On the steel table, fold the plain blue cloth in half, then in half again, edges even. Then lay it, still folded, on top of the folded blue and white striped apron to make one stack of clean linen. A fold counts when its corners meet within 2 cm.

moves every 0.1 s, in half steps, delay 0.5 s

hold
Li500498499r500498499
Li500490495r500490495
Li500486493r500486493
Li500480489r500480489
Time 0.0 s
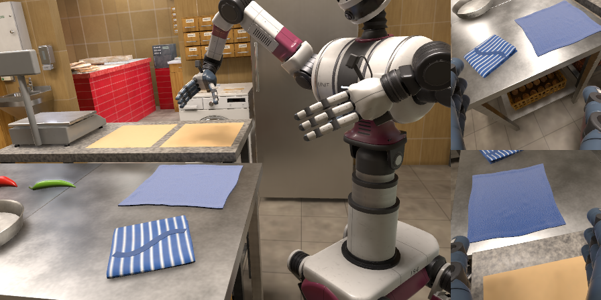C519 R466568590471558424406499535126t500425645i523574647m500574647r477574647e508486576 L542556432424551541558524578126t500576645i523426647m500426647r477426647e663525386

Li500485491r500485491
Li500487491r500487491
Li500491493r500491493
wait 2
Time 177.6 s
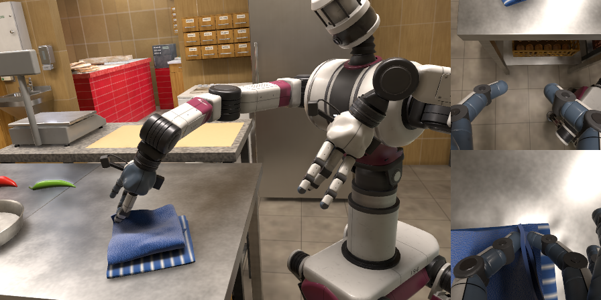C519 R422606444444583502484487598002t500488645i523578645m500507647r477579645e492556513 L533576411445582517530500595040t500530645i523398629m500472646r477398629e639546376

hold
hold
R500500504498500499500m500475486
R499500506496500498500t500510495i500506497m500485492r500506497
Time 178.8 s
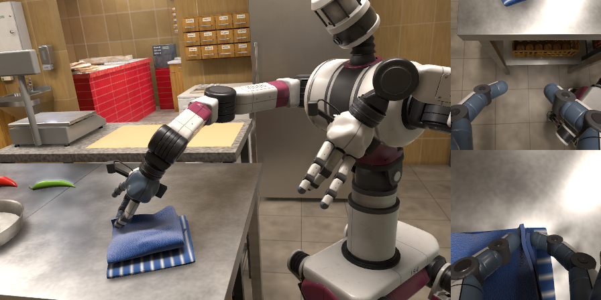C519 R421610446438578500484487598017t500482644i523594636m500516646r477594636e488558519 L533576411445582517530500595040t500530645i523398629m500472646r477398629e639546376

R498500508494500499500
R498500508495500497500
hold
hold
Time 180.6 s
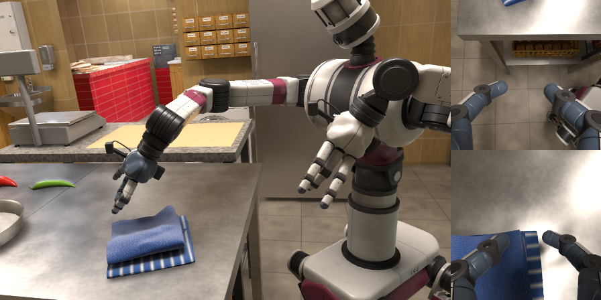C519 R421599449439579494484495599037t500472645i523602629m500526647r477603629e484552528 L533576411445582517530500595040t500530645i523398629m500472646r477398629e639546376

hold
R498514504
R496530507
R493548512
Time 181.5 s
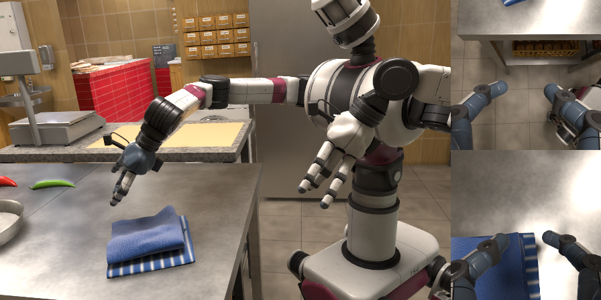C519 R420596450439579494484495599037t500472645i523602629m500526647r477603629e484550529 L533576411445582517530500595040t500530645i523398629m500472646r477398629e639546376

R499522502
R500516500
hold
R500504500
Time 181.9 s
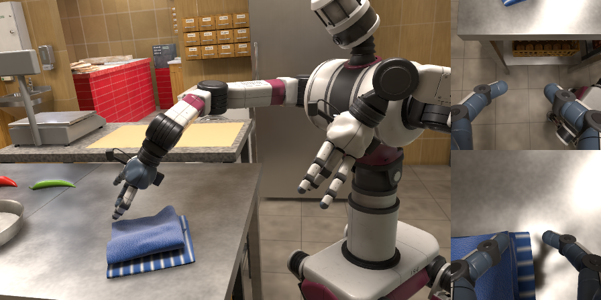C519 R419607453439579494484495599037t500472645i523602629m500526647r477603629e482555531 L533576411445582517530500595040t500530645i523398629m500472646r477398629e639546376

hold
Rt500500501
hold
R500498500
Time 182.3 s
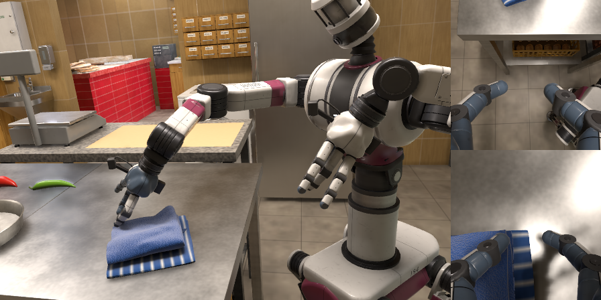C519 R419612453439579494484495599037t500472645i523602629m500526647r477603629e482557531 L533576411445582517530500595040t500530645i523398629m500472646r477398629e639546376

R500492500
R500484500e499500502
R501474498
R506462494
R510446485
R514446483
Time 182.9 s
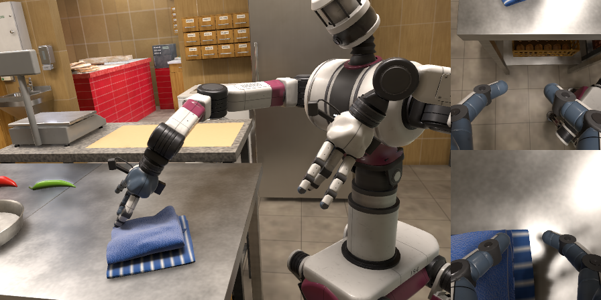C519 R419612453439579494484495599036t500472645i523602629m500526647r477603629e482557531 L533577411445582517530500595040t500530645i523398629m500472646r477398629e639546376

R510456485
R507474490
hold
hold
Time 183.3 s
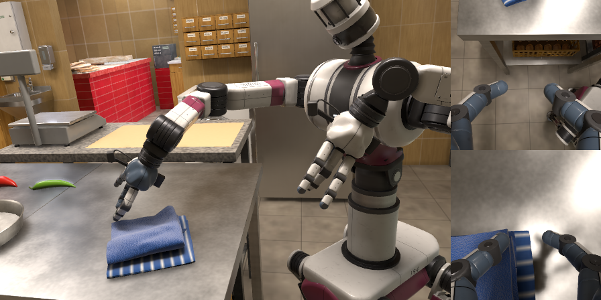C519 R420605453439579494484495599037t500472645i523602629m500526647r477603629e482556531 L533576411445582517530500595040t500530645i523398629m500472646r477398629e639546376

R500500500
hold
R501498498
R509492491
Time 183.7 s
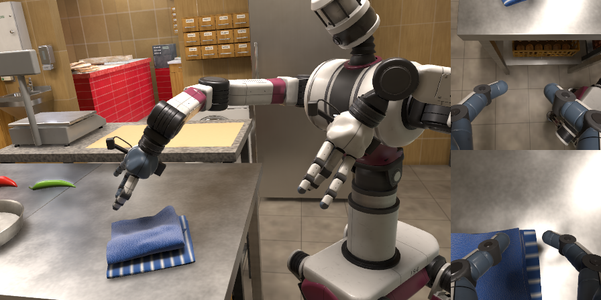C519 R422597450439579494484495599037t500472645i523602629m500526647r477603629e483551529 L533577411445582517530500595040t500530645i523398629m500472646r477398629e639546376

R519486481
R532474465
R543464453
R552458446
R553458444
R552458446
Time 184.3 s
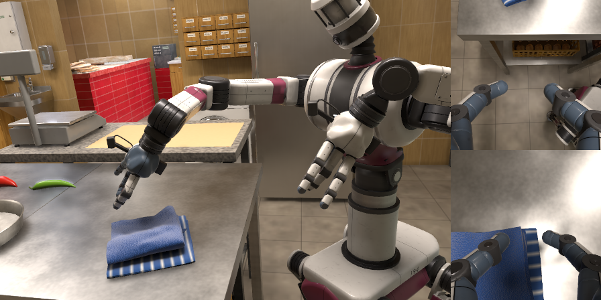C519 R423596449439579494484495599037t500472645i523602629m500526647r477603629e484551528 L533576411445582517530500595040t500530645i523398629m500472646r477398629e639546376

R550460450
R540470460
R527478471
R513490484
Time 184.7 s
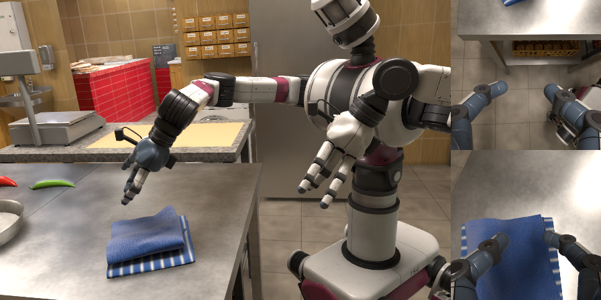C519 R434588438439579494484495599037t500472645i523602629m500526647r477603629e490546518 L533576411445582517530500595040t500530645i523398629m500472646r477398629e639546376

R506496494
hold
hold
hold
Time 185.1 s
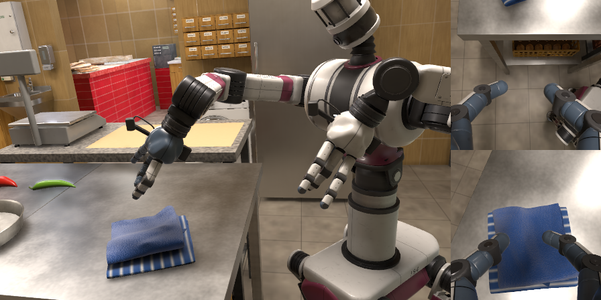C519 R442582430439579494484495599037t500472645i523602629m500526647r477603629e495543511 L533576411445582517530500595040t500530645i523398629m500472646r477398629e639546376

R506500514500498500500
R514498533500496500500
R524496556498492499500
R534494575497490496500e444492599
R540494590497488496500
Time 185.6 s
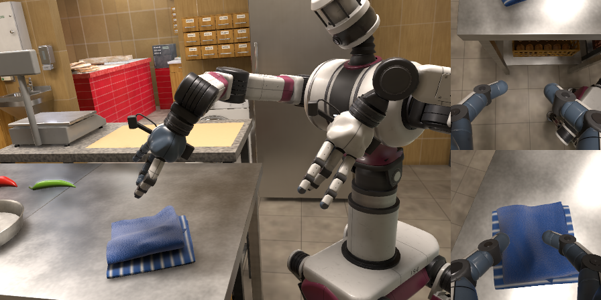C519 R443581428439579494484495599037t500472645i523602629m500526647r477603629e497543509 L533576411445582517530500595040t500530645i523398629m500472646r477398629e639546376

R543494593500486496500
R545494594500486496500
R545494594500488496500
R542492595500488496500
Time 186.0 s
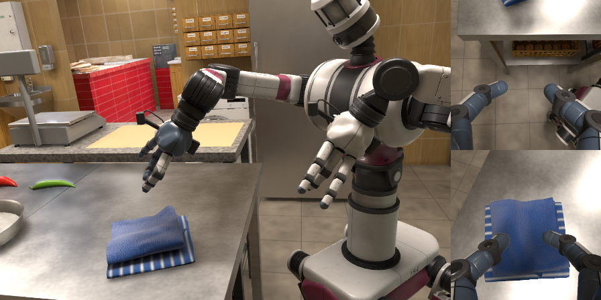C519 R446580436439579491480496598037t500472645i523602629m500526647r477603629e491541518 L533576411445582518530500595040t500530645i523398629m500472646r477398629e639546376

R543492593501486494500e488504598
R545494594501486494500
R543494593500486496500
R542494591500488496500
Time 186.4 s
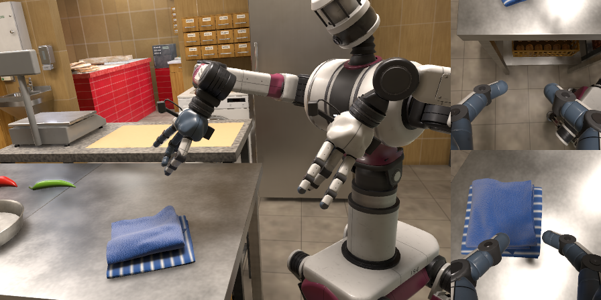C519 R456579455442580484470498595037t500472645i523602629m500526647r477603629e482539541 L533577411445582518530500595040t500530645i523398629m500472646r477398629e639546376

R539494584500488496500
R530496566502492496500
R521496545502494496500
R511498522
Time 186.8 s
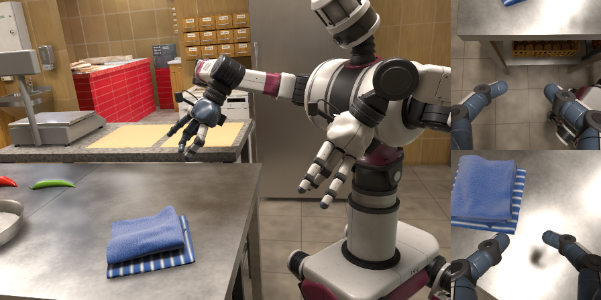C519 R465577475446581478461499592037t500472645i523602629m500526647r477603629e479540562 L533576411445582518530500595040t500530645i523398629m500472646r477398629e639546376

hold
hold
hold
hold
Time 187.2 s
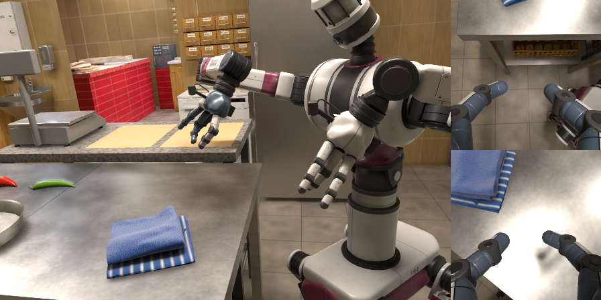C519 R472576490449581473454500589037t500472645i523602629m500526647r477603629e481540581 L533576411445582518530500595040t500530645i523398629m500472646r477398629e639546376

hold
hold
hold
hold
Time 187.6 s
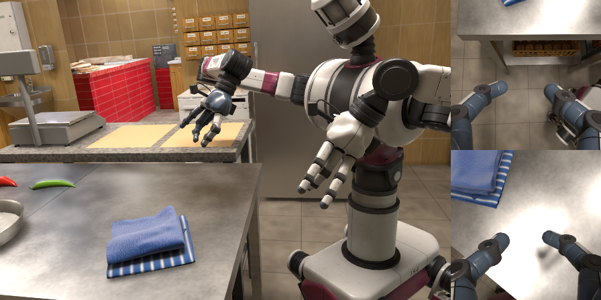C519 R473576492450582473454501589037t500472645i523602629m500526647r477603629e482540584 L533577411445582517530500595040t500530645i523398629m500472646r477398629e639546376

hold
hold
hold
hold
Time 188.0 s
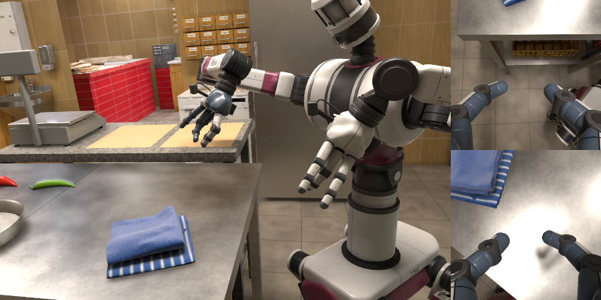C519 R473576492450582473454500589037t500472645i523602629m500526647r477603629e482540583 L533576411445582517530500595040t500530645i523398629m500472646r477398629e639546376

hold
hold
